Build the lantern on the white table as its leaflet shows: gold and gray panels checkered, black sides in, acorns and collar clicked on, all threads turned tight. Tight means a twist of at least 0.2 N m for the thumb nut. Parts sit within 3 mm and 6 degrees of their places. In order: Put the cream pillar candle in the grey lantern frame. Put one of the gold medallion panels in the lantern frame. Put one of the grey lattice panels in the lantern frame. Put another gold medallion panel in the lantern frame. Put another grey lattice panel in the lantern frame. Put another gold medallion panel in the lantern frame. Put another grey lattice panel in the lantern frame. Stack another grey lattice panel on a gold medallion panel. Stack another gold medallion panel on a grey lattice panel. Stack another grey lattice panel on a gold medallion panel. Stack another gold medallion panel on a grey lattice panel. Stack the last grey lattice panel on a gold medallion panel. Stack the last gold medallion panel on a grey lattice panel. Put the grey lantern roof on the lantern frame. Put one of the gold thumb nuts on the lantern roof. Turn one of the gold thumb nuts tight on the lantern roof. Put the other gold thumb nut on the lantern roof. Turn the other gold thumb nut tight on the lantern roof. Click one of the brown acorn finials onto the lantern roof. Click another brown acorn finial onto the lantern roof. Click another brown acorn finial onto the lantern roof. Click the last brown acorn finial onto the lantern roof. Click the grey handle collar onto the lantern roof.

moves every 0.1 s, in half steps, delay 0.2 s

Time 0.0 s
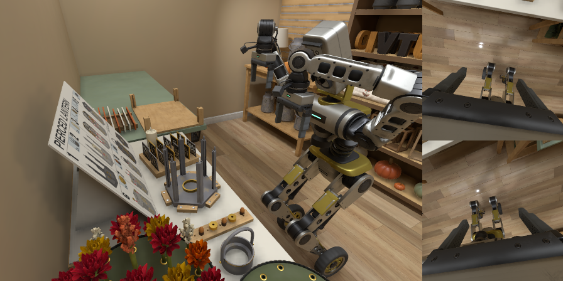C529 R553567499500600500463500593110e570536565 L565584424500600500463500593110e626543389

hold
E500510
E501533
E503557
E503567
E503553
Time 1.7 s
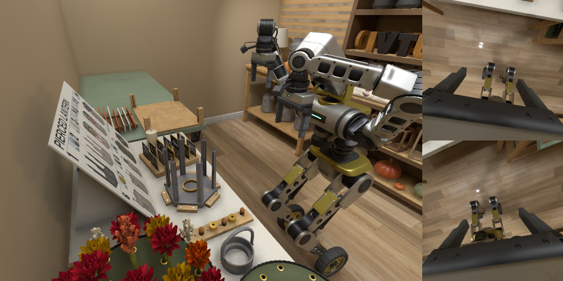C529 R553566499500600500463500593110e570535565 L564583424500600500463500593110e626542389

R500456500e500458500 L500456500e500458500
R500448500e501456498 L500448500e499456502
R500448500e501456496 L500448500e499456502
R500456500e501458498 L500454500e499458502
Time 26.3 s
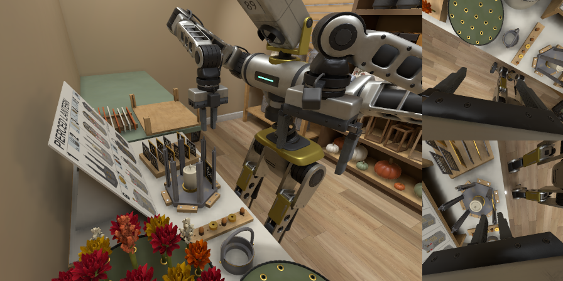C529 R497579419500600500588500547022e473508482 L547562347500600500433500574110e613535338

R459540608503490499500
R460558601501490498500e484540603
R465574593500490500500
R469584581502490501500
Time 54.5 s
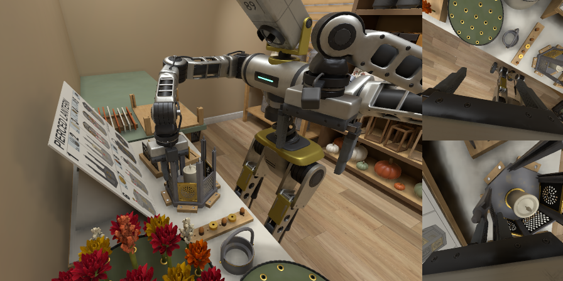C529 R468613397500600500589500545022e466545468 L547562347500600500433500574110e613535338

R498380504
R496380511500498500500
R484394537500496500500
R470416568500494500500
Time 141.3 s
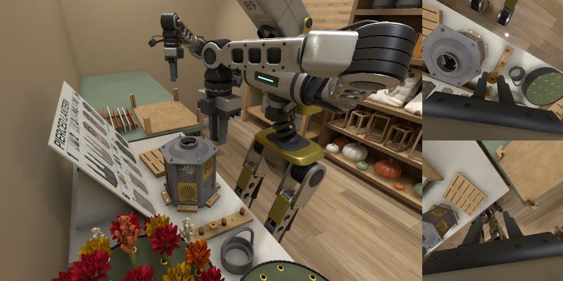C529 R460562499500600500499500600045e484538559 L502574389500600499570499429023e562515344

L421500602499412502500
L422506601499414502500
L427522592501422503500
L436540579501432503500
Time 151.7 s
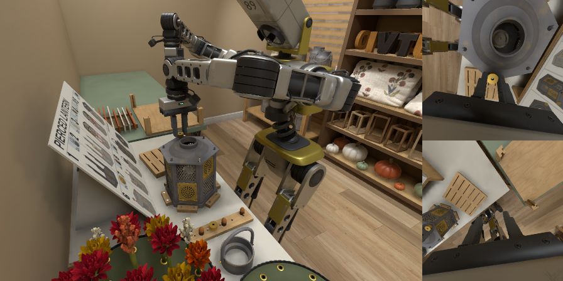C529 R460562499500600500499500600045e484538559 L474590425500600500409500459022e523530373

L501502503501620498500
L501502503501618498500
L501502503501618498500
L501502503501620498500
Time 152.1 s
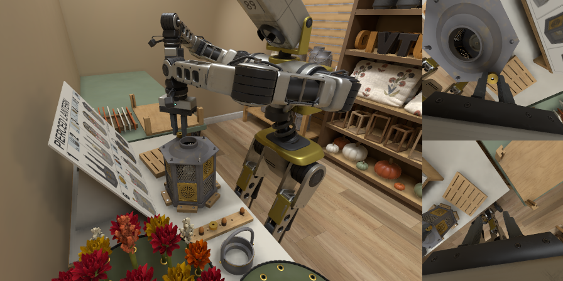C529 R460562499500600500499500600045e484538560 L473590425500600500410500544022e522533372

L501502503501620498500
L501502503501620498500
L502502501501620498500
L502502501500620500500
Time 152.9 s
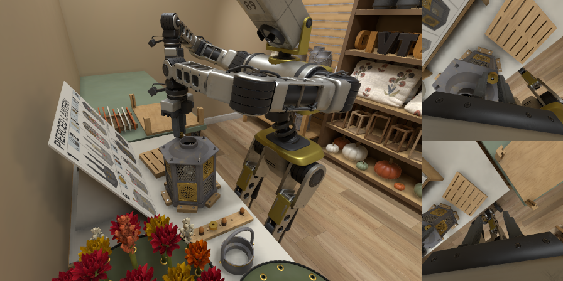C529 R460562499500600500499500600045e484538560 L473590426500600500555500583022e521538372

hold
L502500501500450500511
L502500501500402500500
L500500500500382500500
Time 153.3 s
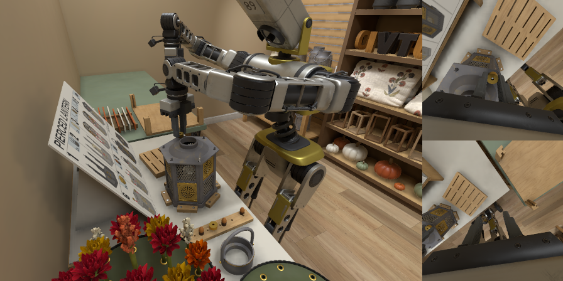C529 R460562499500600500499500600045e484538559 L473590426500600500556500583022e521537372

L498500499500380500500
L500500500500380500500
L500500500500382500500
L500500500500382500500e502486501
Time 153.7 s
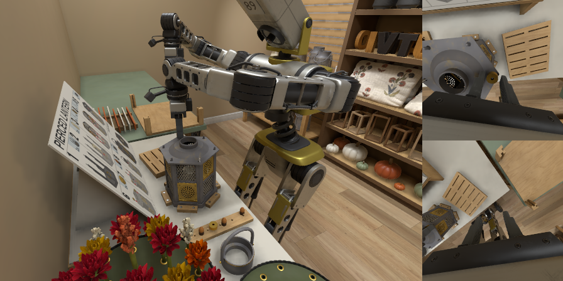C529 R460562499500600500499500600045e484538559 L473590426500600500473500596033e521536372

L500500500499382502500
L500500500499380502500
L500500500502380501500
L500500500502382501500
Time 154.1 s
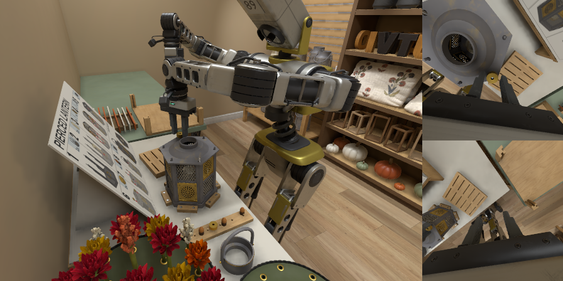C529 R460562499500600500499500600045e484538560 L473590426500600500409500541033e522533372

L500500500500382500500e504478505
L500500500500380500500
L500498500500380500500
L500500500500382500500
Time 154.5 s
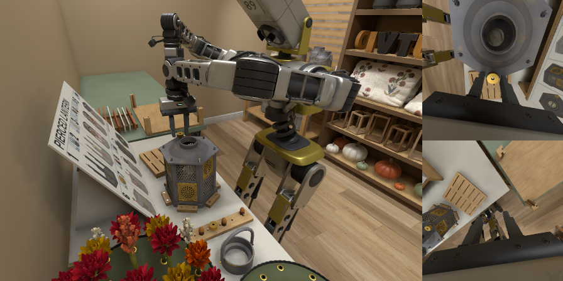C529 R460562499500600500499500600045e484538559 L473591426500600500416500446033e523529373

L500500500499382502500
L500500500499382502500
L500500500500380500500
L500500500500380500500
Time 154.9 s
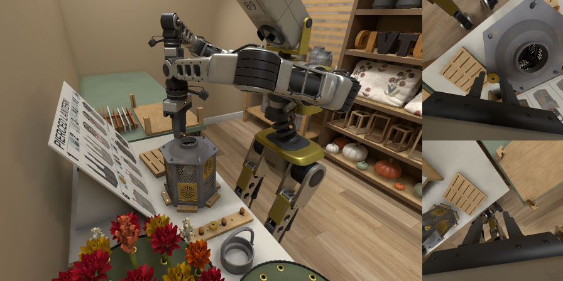C529 R460562499500600500499500600045e484538559 L473591426500600500477500403033e523527374

L500500500500382500500
L500500500500382500500e505474512
L500500500500380500500
L500498500500382500500
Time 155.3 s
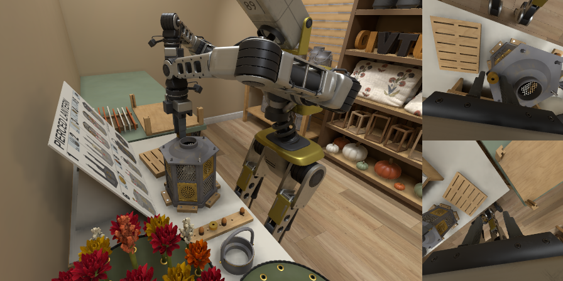C529 R460562499500600500499500600045e484538559 L474591426500600500561500420033e524523375

L500500500500382500500
L500500500500380500500
L500500500500388500500
L500500500500430500500
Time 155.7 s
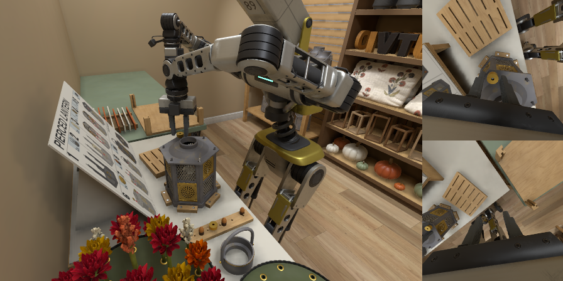C529 R460562499500600500499500600045e484538559 L473591426500600500600500496033e525517378

L501500498500484500481
L500500500500546500500
L500500500500594500500
L500500500500616500500
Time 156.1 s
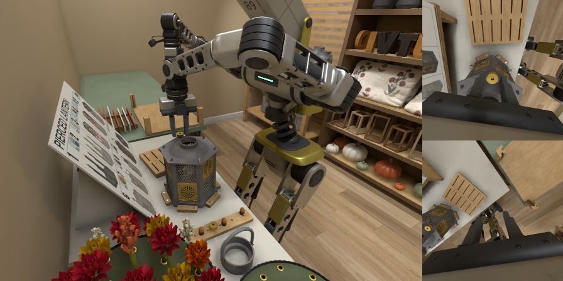C529 R460562499500600500499500600045e484538559 L473590426500600500595500532023e525514380

L500500500500618500500
L500500500500618500500
L500500500500620500500
L500500500500620500500
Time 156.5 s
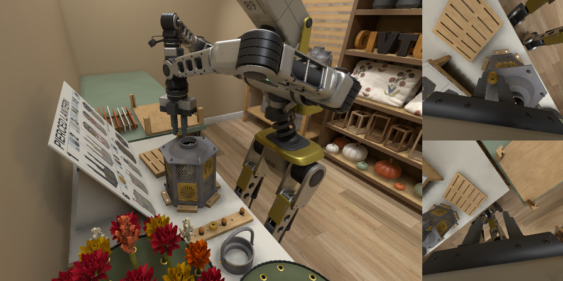C529 R460562499500600500499500600045e484538559 L473591426500600500587500451022e524519377

L500500500500618500500
L499500502500618500490e496516495
L499500502500620500500
L499500502500620500500
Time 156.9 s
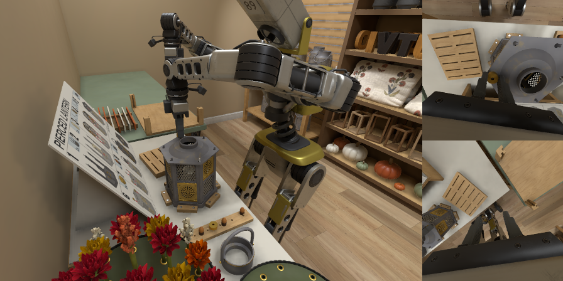C529 R460562499500600500499500600045e484538559 L473591425499600500507500400022e523525374

L500500500498620499500
L499500502498618499500
L499500502500618500500
L499500502501620498500
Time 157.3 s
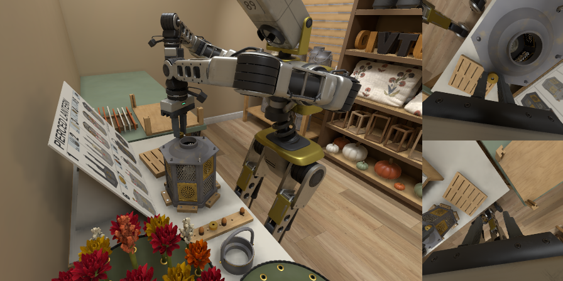C529 R460562499500600500499500600045e484538559 L473591425500600500435500424022e523528373

L499500502501620498500
L499500502501620498500
L499500502501618498500
L499500502501618498500e501504498
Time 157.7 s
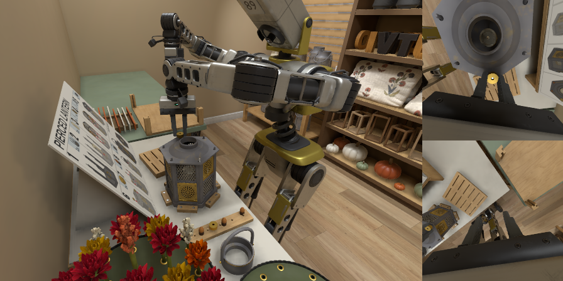C529 R460562499500600500499500600045e484538560 L473591425500600500400500502022e522532373

L499500502501620498500
L500500500500620500500
L500500500500620500500
L500500500500618500500
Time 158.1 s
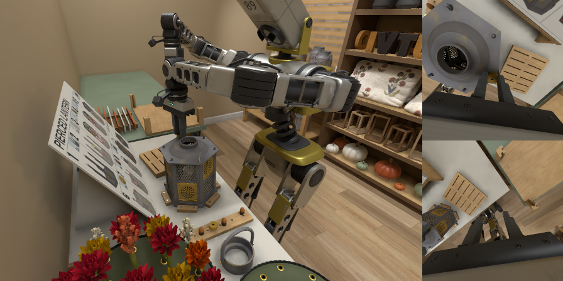C529 R460562499500600500499500600045e484538560 L473591425500600500438500579022e522534372

L499500502501618498500
L500500500501620498500
L500500500500612500500
L500500500500570500500
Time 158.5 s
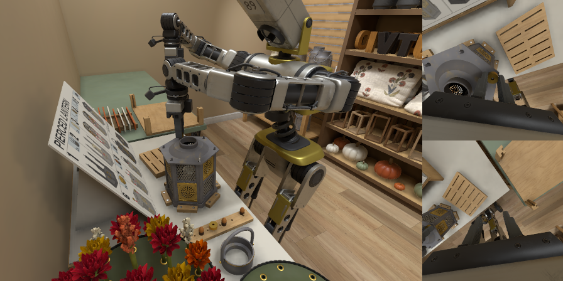C529 R460562499500600500499500600045e484538559 L473591425500600500521500598022e521537372

L500500500500526500500
hold
hold
L500500500500450500511
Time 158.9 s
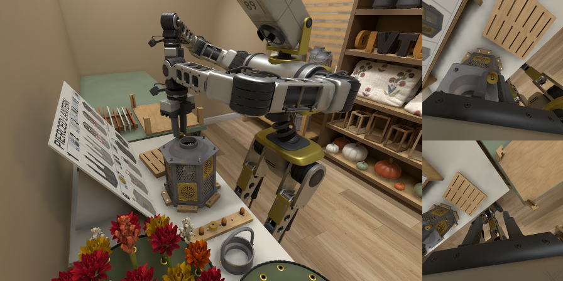C529 R460562499500600500499500600045e484538559 L473591425500600500560500580022e521538372

L500500500500402500500
L500500500500382500500
L500500500500382500500
L499500502499382502500e501486503
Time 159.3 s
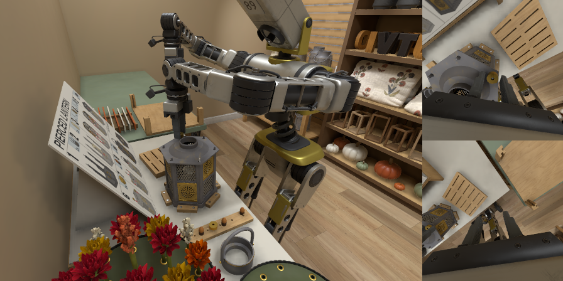C529 R460562499500600500499500600045e484538559 L473591425501600500507500600033e521537372

L499500502499380502500
L502500501500380500500
L500500500502380501500
L500500500502382501500e504482500
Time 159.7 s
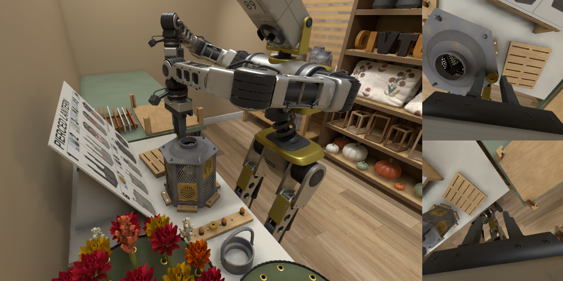C529 R460562499500600500499500600045e484538560 L473591426500600500435500576033e521535372

L501500498500382500500
L500498500500380500500
L500500500500380500500
L500500500500382500500
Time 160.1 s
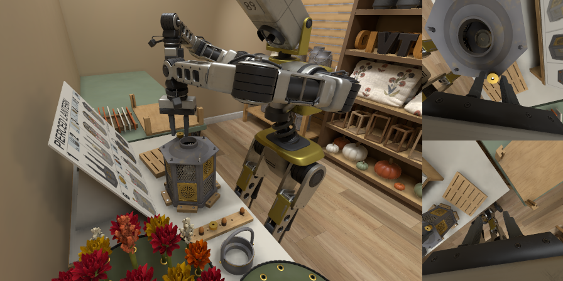C529 R460562499500600500499500600045e484538559 L473591426500600500400500499033e522532372

L500500500500382500500
L500500500499380502500
L500500500499380502500
L500500500500382500500
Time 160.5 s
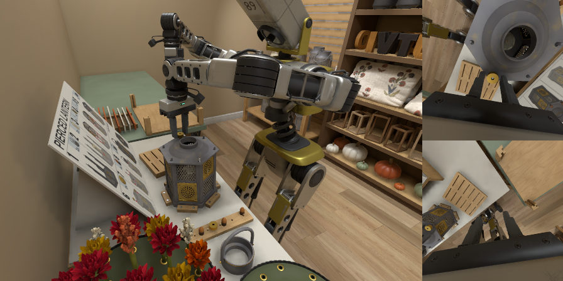C529 R460562499500600500499500600045e484538559 L473591426500600500438500422033e523529373

L500500500500382500500e504474509
L500500500500380500500
L500498500500380500500
L500500500500380500500
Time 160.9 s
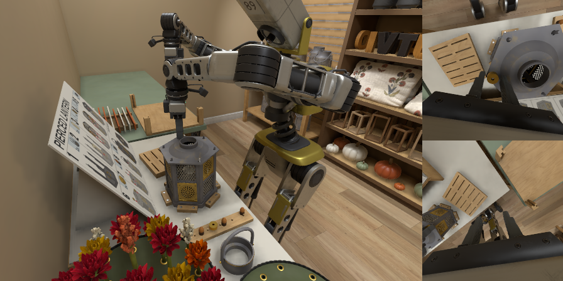C529 R460562499500600500499500600045e484538559 L473591426500600500521500402033e523525374

L498500499500382500500
L500500500500382500500
L500500500499382502500
L500500500500380500500
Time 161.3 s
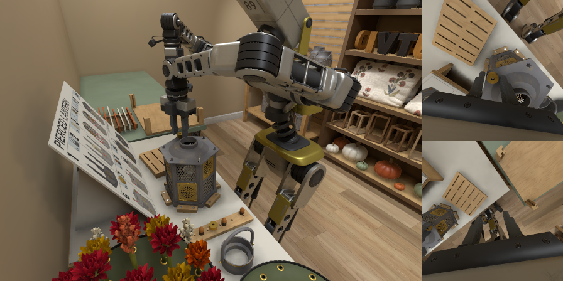C529 R460562499500600500499500600045e484538559 L473591426500600500589500454033e524521377

L500500500500388500500
L500500500500430500500
L502498501500482500481
L500500500500546500500
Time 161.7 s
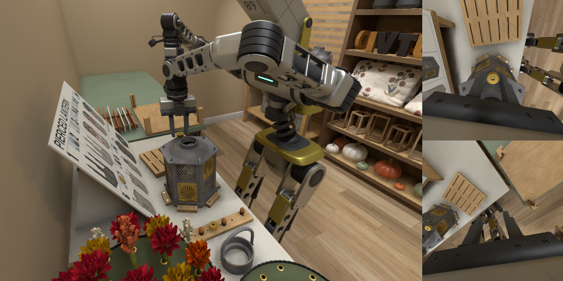C529 R460562499500600500499500600045e484538559 L473591426500600500593500537033e525515380

L500500500500594500500
L500500500500616500500
L500500500500618500500
L498500499500618500500
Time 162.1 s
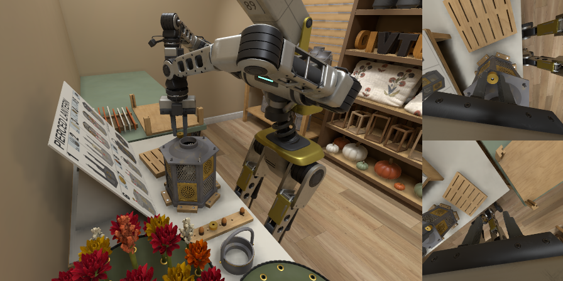C529 R460562499500600500499500600045e484538559 L474591426500600500600500493024e525517378

L498500499500620500500
L500500500500620500500
L500500500500618500500
L500500500501618498500e497512496
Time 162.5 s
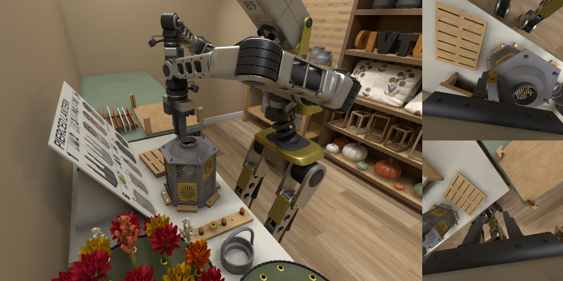C529 R460562499500600500499500600045e484538559 L473591425500600500558500418023e524523375

L500500500501620498500
L500500500500620500500
L500500500500620500500
L500500500500618500500
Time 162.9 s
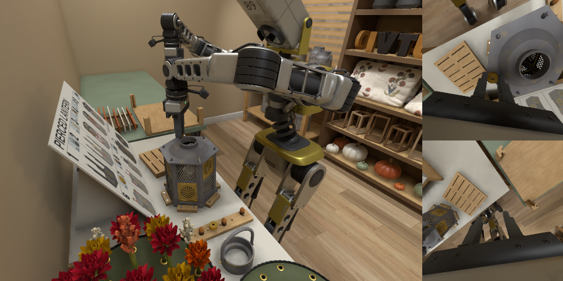C529 R460562499500600499499501600045e484538559 L473591426500600500474500404022e523526374

L500500500500618500500
L500500500500620500500
L500500500500620500500
L500500500500618500500
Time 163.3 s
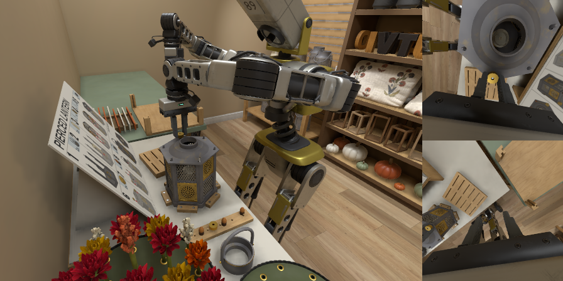C529 R460562499500600499499501600045e484538559 L473591426500600500409500459022e522530373

L500500500500618500500
L500500500500620500500
L500500500500620500500
L500500500500620500500
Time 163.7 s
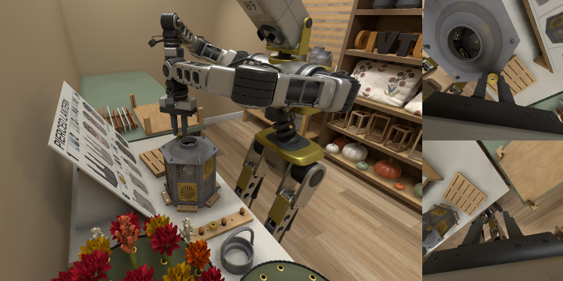C529 R460562499500600500499500600045e484538559 L474591426500600500410500544022e522534372

L500500500498620499500
L500500500498618499500
L500500500500618500500e500500500
L500500500500620500500
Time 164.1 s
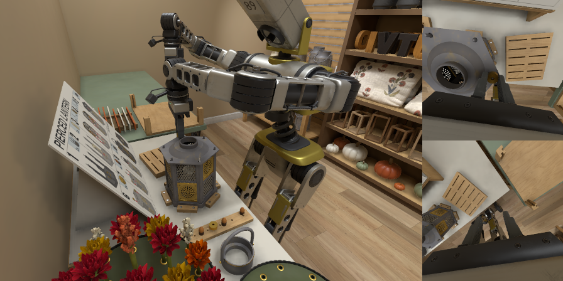C529 R460562499500600500499500600045e484538559 L474591425500600500478500597022e522537372

L499500502500612500500
L499500502500570500500
L499500502500526500500
hold
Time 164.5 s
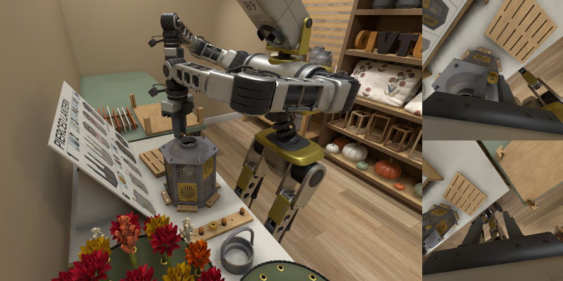C529 R460562499500600500499500600045e484538559 L474591425500600500558500581022e521538372

hold
L499500502500450500511
L499500502500402500500
L500500500500384500500
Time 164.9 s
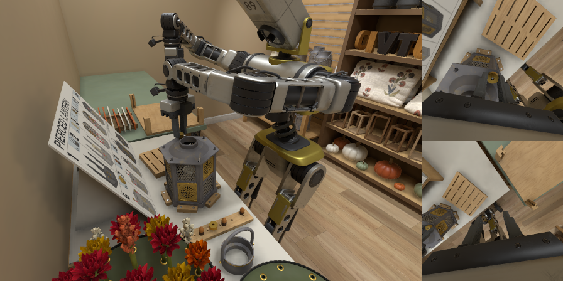C529 R460562499500600500499500600045e484538559 L474591425500600500557500582022e521538372

L500500500500382500500
L500500500500382500500
L500500500500382500500
L500500500500382500500
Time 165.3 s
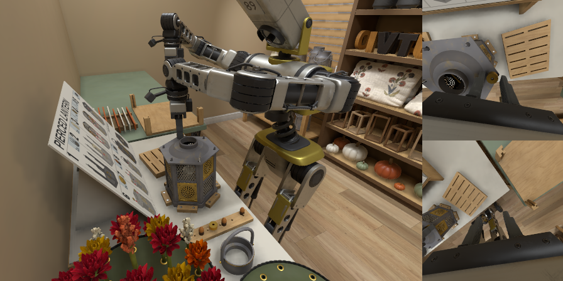C529 R460562499500600500499500600045e484538559 L473591426500600500475500597033e522537372

L500500500500382500500
L500500500500382500500e504480502
L500500500500382500500
L500498500499382502500
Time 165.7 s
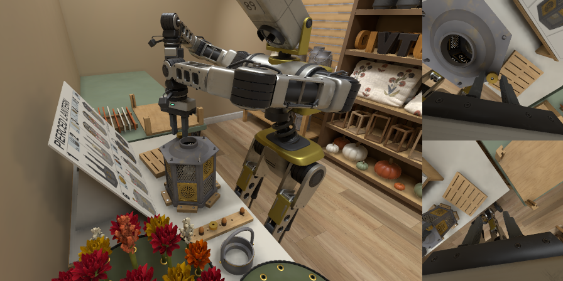C529 R460562499500600500499500600045e484538559 L473591426500600500410500543033e522535372

L500500500500382500500
L500500500502384501500
L500500500500382500500
L501498498500382500500
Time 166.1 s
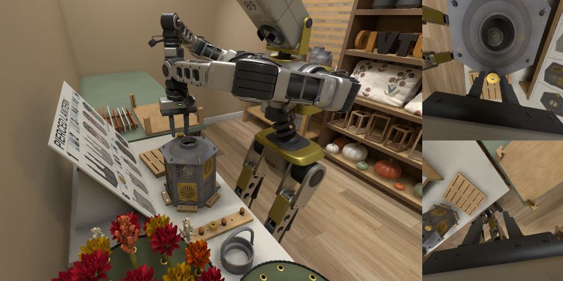C529 R460562499500600500499500600045e484538559 L473591426500600500409500458033e522531373

L500500500499382502500
L500500500499382502500
L500500500500382500500
L500500500500382500500e504476509
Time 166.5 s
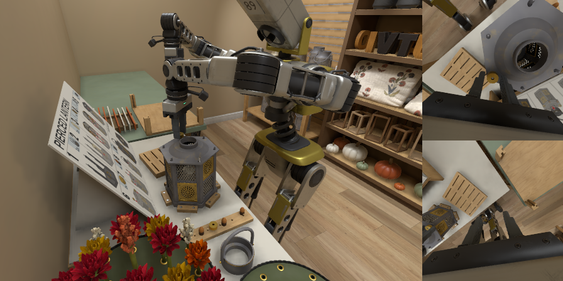C529 R460562499500600500499500600045e484538559 L473591426500600500474500403033e523528373

L500498500500390500500
L500498500500432500500
L500500500500476500500
L500502500500496500500
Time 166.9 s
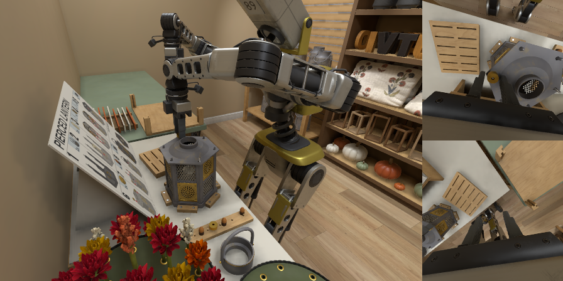C529 R460562499500600500499500600045e484538559 L473591426500600500552500415033e524524375

L500500500
hold
L500500500500508500481
L500500500500546500500
L500500500500588500500
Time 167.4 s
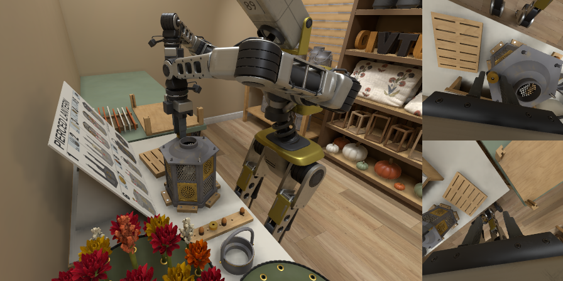C529 R460562499500600500499500600045e484538559 L473591426500600500555500417033e524523375

L500500500500608500500
L500500500500610500500
L500500500501610498500
L500500500501610498500
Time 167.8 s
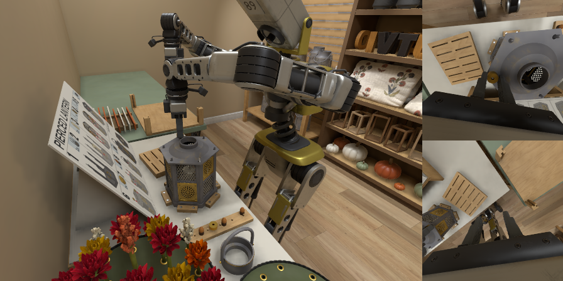C529 R460562499500600500499500600045e484538559 L473591426500600500506500400024e523526374

L500500500500612500500
L500500500500612500500
L500500500500610500500
L500500500500610500500e498508499
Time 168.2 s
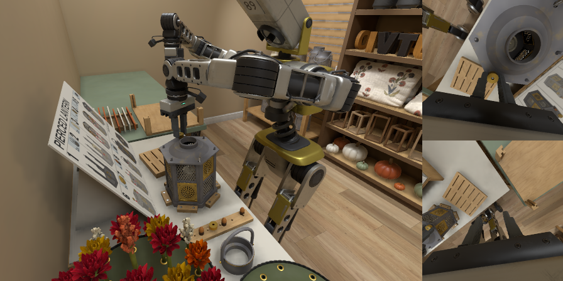C529 R460562499500600500499501600045e484538559 L473591426500600500431500428024e522530373

L500500500501612498500
L500500500501608498500
L500500500500592500500
L500500500500574500500
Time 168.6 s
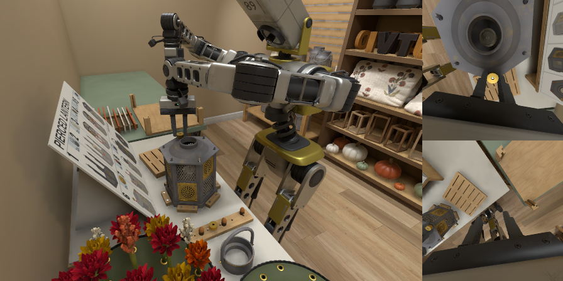C529 R460562499500600500499500600045e484538559 L473591426500600500400500502024e522533372

L500500500500566500500
L500500500500564500500
L500500500500564500500
L500500500500560500500
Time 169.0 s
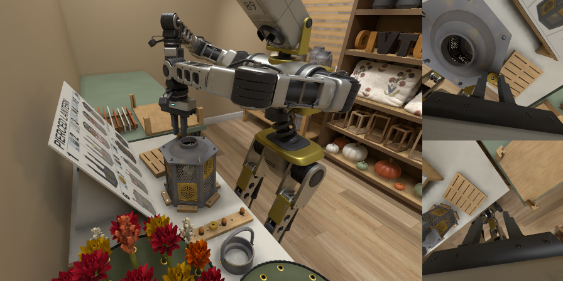C529 R460562499500600500499500600045e484538559 L473591426500600500419500558024e522535372

L500500500500546500500
L500500500500530500500
L500500500500524500500
L500500500500522500500
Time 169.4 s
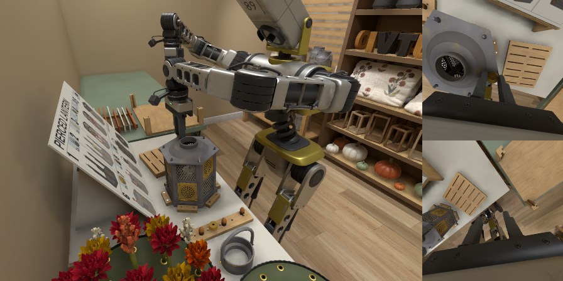C529 R460562499500600500499500600045e484538559 L474591426500600500449500586024e522536372

L500500500498522499500
L500500500498524499500
L500500500500538500500
L500500500501554498500
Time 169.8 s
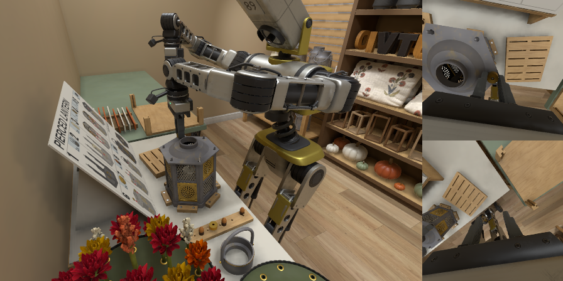C529 R460562499500600500499500600045e484538559 L473591425500600500464500593024e522536372

L500500500501562498500
L500500500500564500500
L500500500500564500500
L500500500500566500500
